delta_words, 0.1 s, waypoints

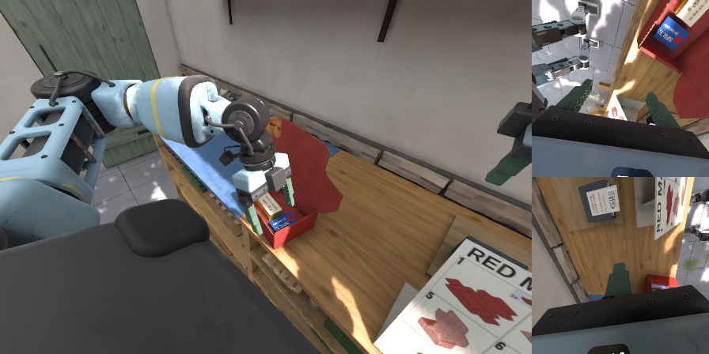R 385 217 250, 12 98 13, -68 17 -72, 0. L 18 348 275, 24 94 -24, 69 1 72, 95. Base. Head 43 41. Camera 575, 0 66 75, 100 0 0

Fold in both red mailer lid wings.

R right 1 away 1 tipaway 0 open 1 L right 1 tipaway 0 B494544487 E499500
